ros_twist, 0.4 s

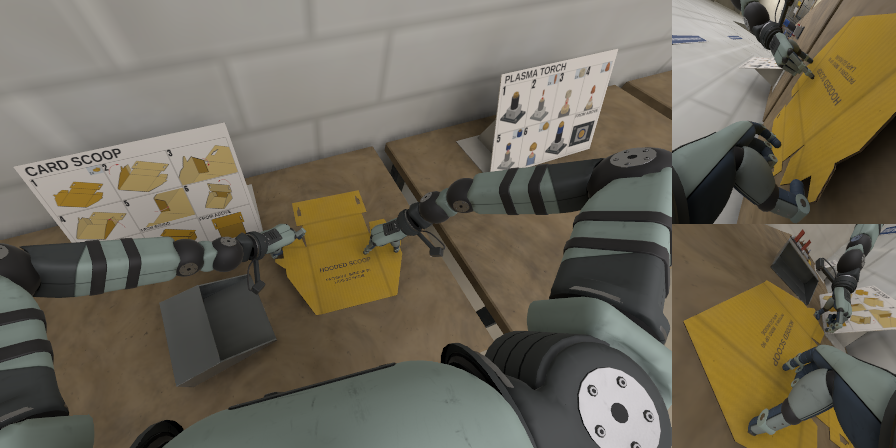R 407 -205 13, 2 1 -100, 15 99 1, 50, tips 13 -4 105, 12 79 106, 5 37 60, -8 34 53. L 468 26 31, 25 -18 -95, -37 89 -27, 32, tips 12 -9 91, 13 -70 92, 5 -37 62, -9 -33 55. Base. Head -13 58. Camera 118 -13 665, 52 -12 -85, -23 -97 0

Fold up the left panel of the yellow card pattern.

right_twist: {linear: {x: 0.000, y: 0.000, z: 0.000}, angular: {x: 0.00, y: 0.00, z: 0.00}}
right_gripper: {position: 0.035}
right_thumb: {thumb_x: -0.001, thumb_y: 0.012, thumb_z: 0.002}
right_index: {index_x: -0.001, index_y: -0.013, index_z: 0.001}
right_middle: {middle_x: 0.000, middle_y: 0.000, middle_z: -0.006}
right_ring: {ring_x: 0.000, ring_y: 0.000, ring_z: -0.006}
left_twist: {linear: {x: 0.001, y: -0.036, z: 0.048}, angular: {x: -0.02, y: 0.01, z: -0.03}}
left_gripper: {position: 0.029}
left_thumb: {thumb_x: 0.000, thumb_y: 0.000, thumb_z: 0.000}
left_index: {index_x: 0.000, index_y: 0.000, index_z: 0.000}
left_middle: {middle_x: 0.000, middle_y: 0.000, middle_z: 0.000}
left_ring: {ring_x: 0.000, ring_y: 0.000, ring_z: 0.000}
cmd_vel: {linear: {x: 0.000, y: 0.000}, angular: {z: 0.000}}
head: {pan: 0.00, tilt: 0.00}
